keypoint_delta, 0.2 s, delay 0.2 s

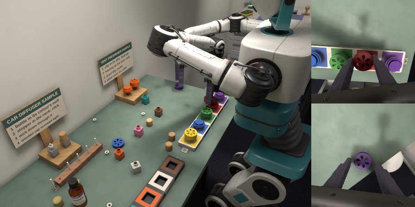R 98 699 1189, 0 100 0, -17 0 99, 64. L 220 658 958, -1 100 0, 34 0 94, 50. Base. Camera 1538, -3 58 82, 100 5 0

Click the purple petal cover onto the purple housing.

R500500500499500499499500499 L520504501499500490505501511 B500500500
